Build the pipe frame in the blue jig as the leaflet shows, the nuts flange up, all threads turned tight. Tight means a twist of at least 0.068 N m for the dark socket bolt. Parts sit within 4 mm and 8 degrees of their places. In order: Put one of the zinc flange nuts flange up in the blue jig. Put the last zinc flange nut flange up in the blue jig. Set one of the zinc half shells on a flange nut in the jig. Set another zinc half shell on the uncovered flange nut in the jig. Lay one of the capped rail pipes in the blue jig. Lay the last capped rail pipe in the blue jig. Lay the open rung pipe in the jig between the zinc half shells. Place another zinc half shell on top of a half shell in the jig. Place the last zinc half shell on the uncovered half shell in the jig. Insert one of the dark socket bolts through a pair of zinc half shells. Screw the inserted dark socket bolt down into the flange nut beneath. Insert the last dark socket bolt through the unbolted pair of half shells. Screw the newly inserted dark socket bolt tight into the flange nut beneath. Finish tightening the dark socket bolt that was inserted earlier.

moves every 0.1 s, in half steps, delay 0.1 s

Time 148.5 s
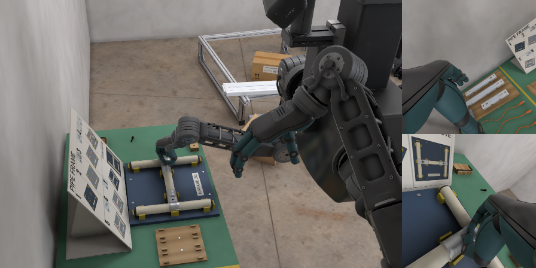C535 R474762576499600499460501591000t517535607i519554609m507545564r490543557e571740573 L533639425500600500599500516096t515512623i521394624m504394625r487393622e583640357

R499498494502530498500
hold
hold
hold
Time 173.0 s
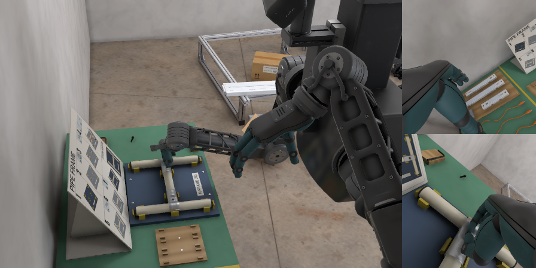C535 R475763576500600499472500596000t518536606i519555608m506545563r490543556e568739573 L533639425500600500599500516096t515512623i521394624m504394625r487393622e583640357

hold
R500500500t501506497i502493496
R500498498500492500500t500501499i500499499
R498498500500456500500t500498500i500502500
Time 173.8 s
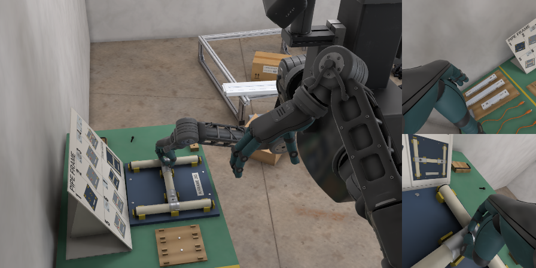C535 R474763576501600500424501565004t518533606i518559608m506545563r490543556e578733593 L533639425500600500599500516096t515512623i521394624m504394625r487393622e583640357

R497500496498382500500m500499506r500499505
R496498499498382500500m500500506r500498506
R496498501498384500500m500500506r500499506
R496498501498390500500t499499501m500500502r500499504
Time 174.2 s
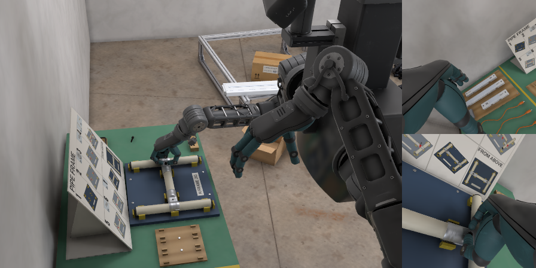C535 R474763576501600501401502488004t518534606i518561608m506544570r490541562e579715617 L533639425500600500599500516096t515512623i521394624m504394625r487393622e583640357

R498498500498396500500m500500502r500500503e442404573
R498498498498398500500m500500502
R498498498498400500500
R498498498500398498500m500500502
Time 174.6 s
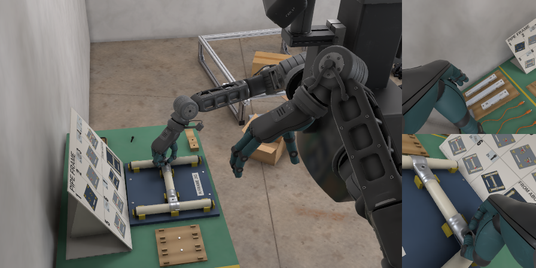C535 R473763575501600501441501419005t517533607i518561608m507543573r490540566e567699628 L533639425500600500599500516096t515512623i521394624m504394625r487393622e583640357

R500500498500392498500
R503500495500384498500
R505502495500382498500
R508502497500402500500
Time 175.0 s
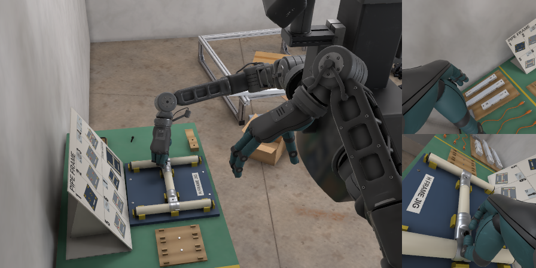C535 R473762574500600501515501401005t517533607i518561608m507543574r490540566e550703622 L533639425500600500599500516096t515512623i521394624m504394625r487393622e583640357

R504502499500446500500
hold
hold
hold
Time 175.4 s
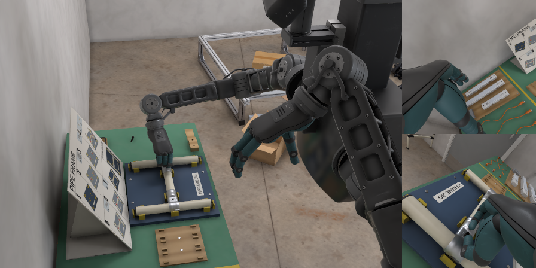C535 R474762574500600500538500407005t517533607i518561608m507543574r490540566e545704619 L533639425500600500599500516096t515512623i521394624m504394625r487393622e583640357

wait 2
R500504500t500505499i500495500
R500506500
Rt500504500
R500504500500506500500t500497500i500496500
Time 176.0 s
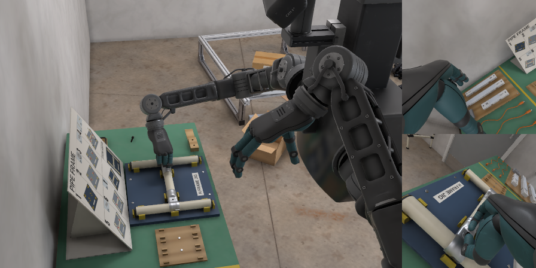C535 R473762574500600501537501407000t517536606i519556607m507543574r490540566e545704619 L533639425500600500599500516096t515512623i521394624m504394625r487393622e583640357

R500504498500544500500i500498500
R500506500500586500500t501501498i501498498m500500499
R501506504500612500500t501505498m500500498r500500498
R501506506500618502500t501506498i500499500m500500497r500500497
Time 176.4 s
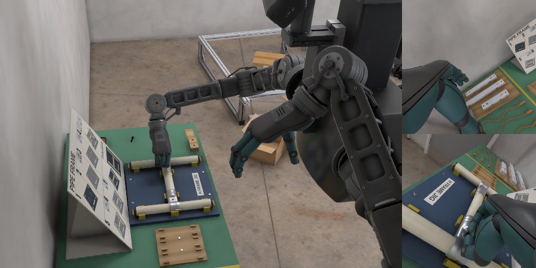C535 R473763574501600501500501400000t517534606i519554606m507544574r490540566e555701624 L533639425500600500599500516096t515512623i521394624m504394625r487393622e583640357

R500504502500614502500i500497500m500500497e582482528
R502504498498608502500t501505498i500495499m500500497r500500497e588536490
R502502498498604502500t501505498i501494498m500500497r500500497e587570464
R504504499498604502500t501506498i501494497m500500497
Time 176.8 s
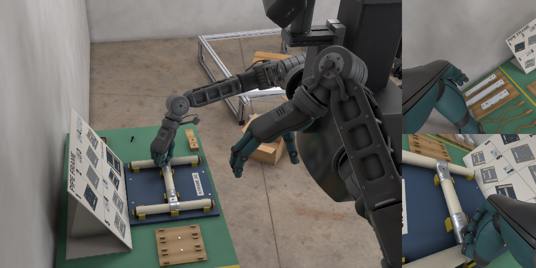C535 R473763575501600501431501428000t517535605i519555607m507544570r490540562e572705625 L533639425500600500599500516096t515512623i521394624m504394625r487393622e583640357

R504504499500606500500t501507497i501493496m500500497r500501498e561584434
R504504499500612500500
R502502498500616502500t502508497i502492496m500501498r500501498
R504502497500618502500
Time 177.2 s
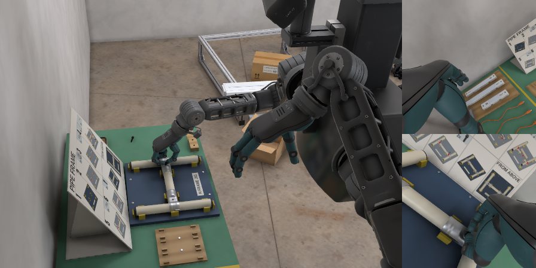C535 R473763576502600500400502494000t517536605i519555607m507544566r490541559e582723609 L533639425500600500599500516096t515512623i521394624m504394625r487393622e583640357

R504502497500618502500t502510496i502491495m500501498r500501498
R504502497500618502500
R501502496500618502500t501510495i500490494m500500498r500501498e445552376
R501502496502618500500
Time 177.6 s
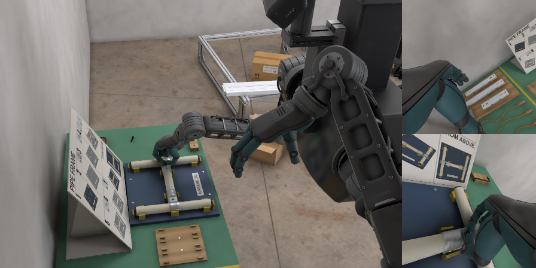C535 R474763576500600498427501568000t518536606i520555608m507545564r490542557e576737584 L533639425500600500599500516096t515512623i521394624m504394625r487393622e583640357

R501502496502594500500e435518422
R501502496502552500500
hold
hold
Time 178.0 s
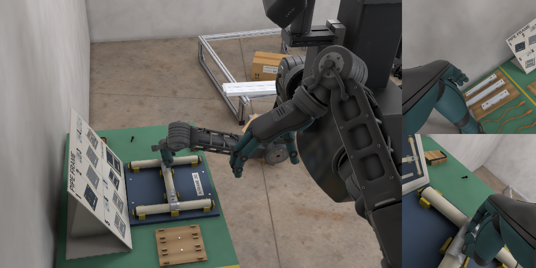C535 R475763576500600500472500596000t517536606i519555608m507545563r490543556e568739573 L533639425500600500599500516096t515512623i521394624m504394625r487393622e583640357

hold
R500500498t501507497i502492495
R500498498498494500500t500502499i500497499
R498500498498456498500t500499500i500501500
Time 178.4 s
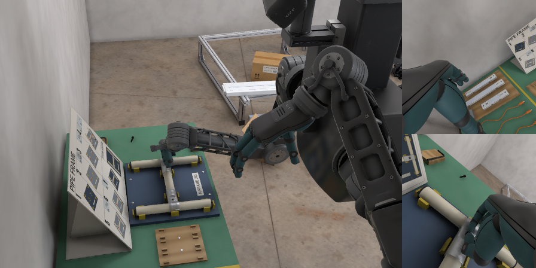C535 R475763576500600499470501596000t518536606i519555608m507545563r490543556e568739574 L533639425500600500599500516096t515512623i521394624m504394625r487393622e583640357

R496500501500412498500t500496500i499503500e553478590
R498502502502388500500t500496501i500504500
R500500502500384500500t500498500
R498500498498382500500
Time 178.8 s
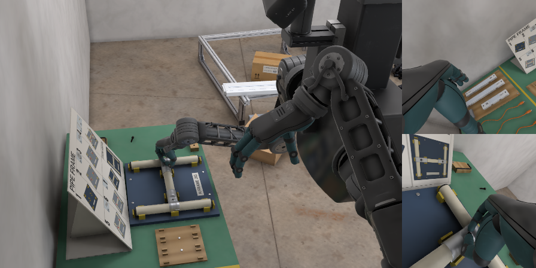C535 R474763576501600500417501556004t517533606i519559608m507545563r490543556e579733593 L533639425500600500599500516096t515512623i521394624m504394625r487393622e583640357

R495498497498382500500i499502500m500499502r500499502
R496498499498382500500m500499506r500499505
R498498500498384500500r500497506
R496498501498392500500m500500506r500498506
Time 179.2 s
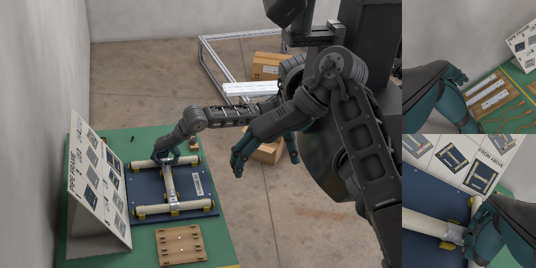C535 R474763575502600501403502477004t517533606i518561608m507544568r490541561e579715617 L533639425500600500599500516096t515512623i521394624m504394625r487393622e583640357

R496498501498398500500t500500501m499500505r500499505
R496498499498402500500m499500504e437432544
R498498498500404500500
R500498498500414500500m500500502r500500501
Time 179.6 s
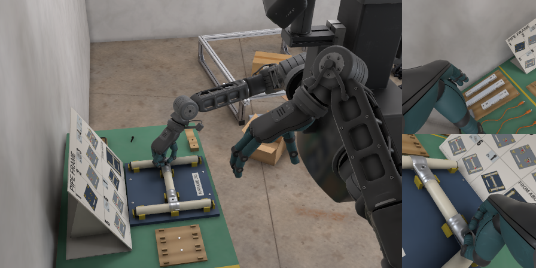C535 R473763575501600501433501425004t517533607i518561608m506543573r490540565e567700628 L533639425500600500599500516096t515512623i521394624m504394625r487393622e583640357

R500500498498446500500
hold
R502502500
hold
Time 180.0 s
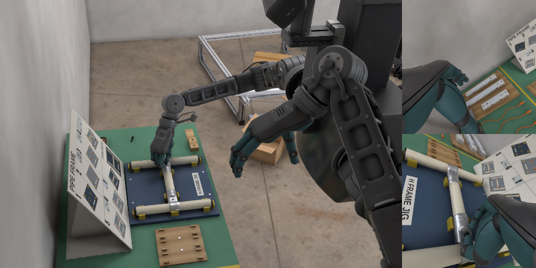C535 R473762575500600500460500408004t518533607i518561608m506543574r490540566e563700627 L533639425500600500599500516096t515512623i521394624m504394625r487393622e583640357

Rt500502500i500497500
R502502500t500505500i501495500
R504504501i501495500
R504504501502500500500t500498500i501495500
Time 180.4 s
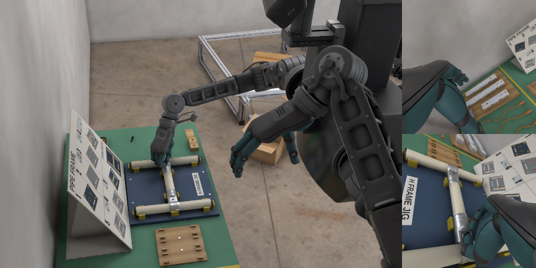C535 R473763575500600500460500408000t517536607i519557608m506543574r490540566e563700627 L533639425500600500599500516096t515512623i521394624m504394625r487393622e583640357

R504504499502502500500i500495500
R502504498500528500500t500500498i500498498e520506500
R502504502500564500500t500504498i500498498m500500498r500500498e553526491
R503502504500592500500t501505498i501497498m500500497r500500497e570538481
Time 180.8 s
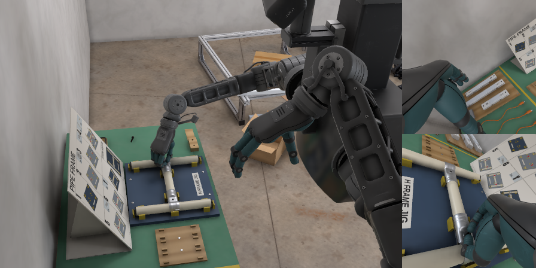C535 R473763575501600501443501418000t517535606i519555607m506543574r490540566e567702627 L533639425500600500599500516096t515512623i521394624m504394625r487393622e583640357

R502500502500600500500m500500497
R500502502500602502500t501504499i501495498m500500497r500501498e561566453
R502502502500606502500m500500497r500501498
R504502499500614502500t501505498i501494497m500500497r500501498
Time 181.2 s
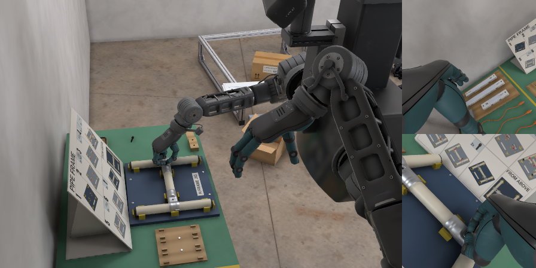C535 R474763576501600500403501475000t517536606i519555608m506543570r490541562e580715617 L533639425500600500599500516096t515512623i521394624m504394625r487393622e583640357

R504502501500622502500t501506498i501493497r500501497
R502502502500626502500i501492496m500501498
R504502499500626500500t501507497m500501498
R504502499502626500500i502491495m500501498r500500498e444562366
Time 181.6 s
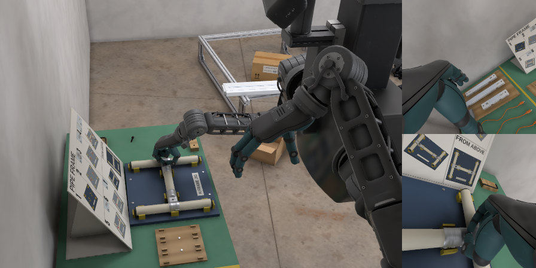C535 R474763576500600498418501557000t518536606i519555608m506544567r490542559e580733592 L533639425500600500599500516096t515512623i521394624m504394625r487393622e583640357

R504500497502596500500t501508496m500500498
R504500497502550500500t501510495i501490494m500500498r500501498
hold
Rt501511495i499489493m500501498
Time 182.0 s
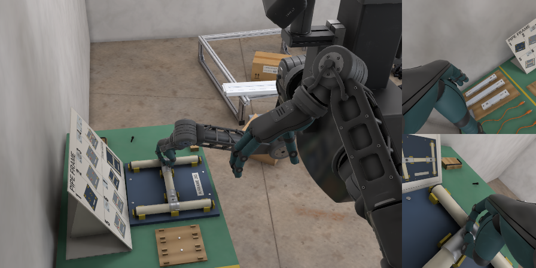C535 R475763576499600499450500586000t518536606i523554608m506544565r490543557e573738579 L533639425500600500599500516096t515512623i521394624m504394625r487393622e583640357

R500502498
Rt501508496i499491494m500500499r500500499
R502500500t501502498i503497498m500499501r500500499
R502498500500490498500t501499500i504501500r500500501
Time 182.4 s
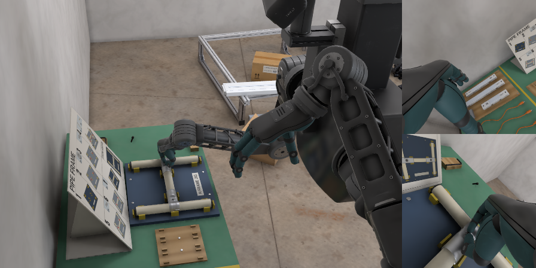C535 R475763576500600499449501586000t518536607i519554608m506545563r490543556e573738579 L533639425500600500599500516096t515512623i521394624m504394625r487393622e583640357

R500500500500448498500t500497500i504503500r500500501
R498500500500402500500t500495502i502504500e551460603
R498500502500378500500t500498500
R498500500500374500500t500499500i500504500m500500503r500499502
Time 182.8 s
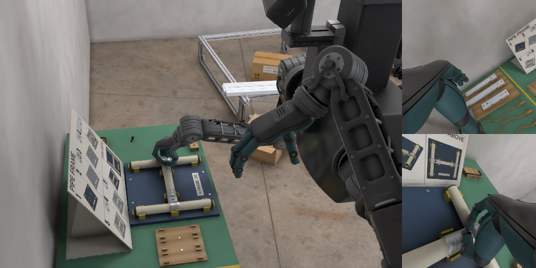C535 R475763576501600500412501547004t518532607i523558608m506544564r490543557e580732595 L533639425500600500599500516096t515512623i521394624m504394625r487393622e583640357

R495498497498376500500i498503500m500499506r500498504
R497498496498378500500i497502500m500500506r500499505
R498496498498386500500m500500506r500499505
R498496500498394500500i498500500m500500504r500499504e448402582
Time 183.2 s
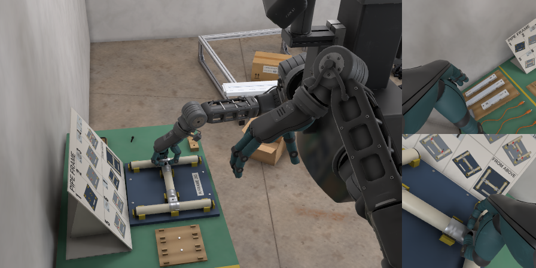C535 R474763575502600501406502466005t518533606i520561608m506544571r490541563e578712620 L533639425500600500599500516096t515512623i521394624m504394625r487393622e583640357

R496498499498400500500i498500500r500499503
R498498498498400500500m500500501e434452528
R498498498498406500500i499500500m500500501
R500498498498438500500
